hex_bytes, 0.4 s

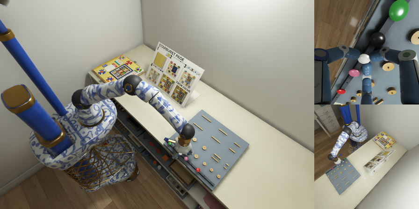R 134 955 392, -1 100 0, 73 0 68, 17, tips 0 -22 132, 11 7 132, -12 8 133. Base. Camera 983, 0 79 62, 100 0 0

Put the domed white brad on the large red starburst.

7FF805781800800800FC3800800800800800800800800800800800800
